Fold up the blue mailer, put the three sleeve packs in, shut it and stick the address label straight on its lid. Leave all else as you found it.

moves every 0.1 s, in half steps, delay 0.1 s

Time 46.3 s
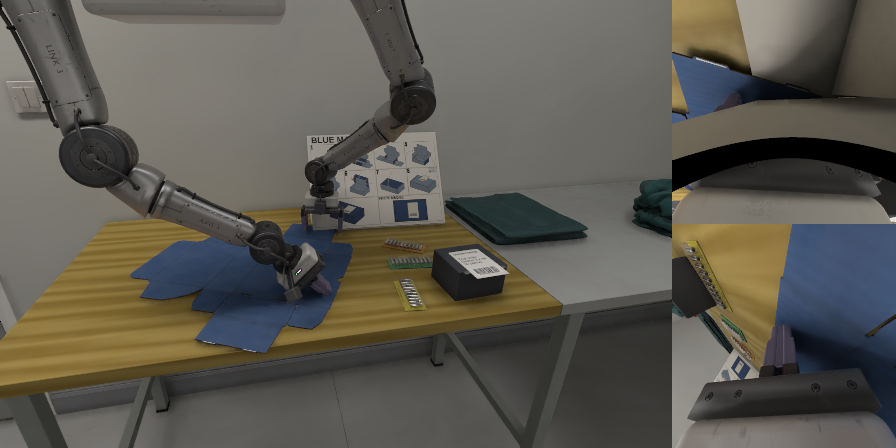C523 R493615425567573515429569485000e398533404 L488613501500600500600500491094e541514469

L490502480500490500460
L485502492500484500460
L487500501500488500460
L496500498500496500460
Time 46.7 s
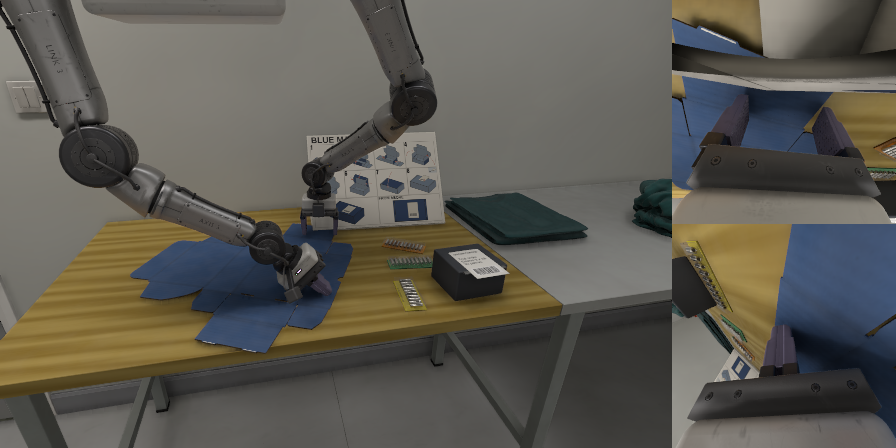C523 R493615425567573515429569485000e398533404 L485613498500600500600500499075e541515468

L499500499500500500460
L499502499499500501460
L499502499499500501460
L500500500500500500460
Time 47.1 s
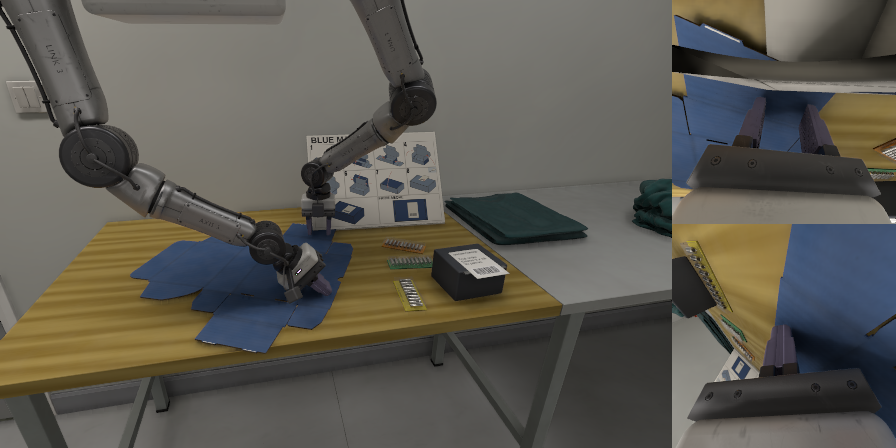C523 R493615425567573515429569485000e398533404 L485613498500600500600500500039e541515468

L499500499500500500465
hold
hold
L500500503
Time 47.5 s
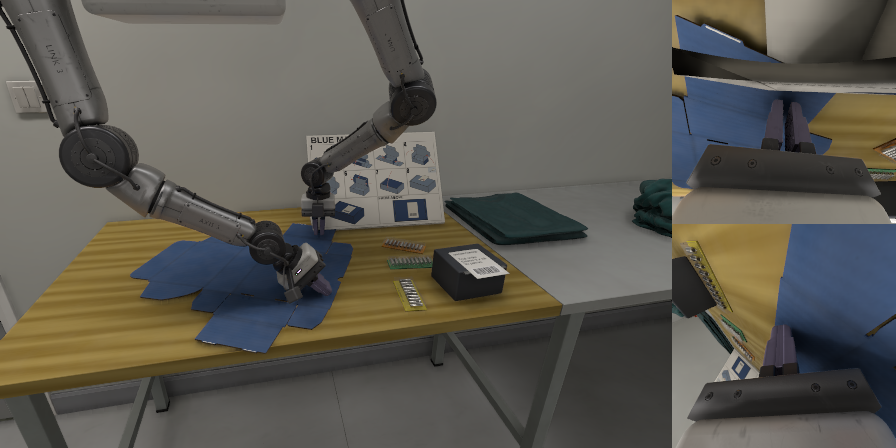C523 R493615425567573515429569485000e398533404 L485613498500600500600500500003e541515468

L498500507
L497500511
L498500513
L499500514
